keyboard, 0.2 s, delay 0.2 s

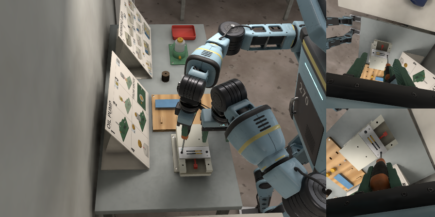R 110 974 768, -1 100 1, -34 1 -94, 29. L 185 846 636, 0 100 9, -100 0 -5, 60. Base. Camera 1193, 2 75 66, 100 -3 0

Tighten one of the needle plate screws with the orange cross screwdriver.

R> a2 s1 e18 x29
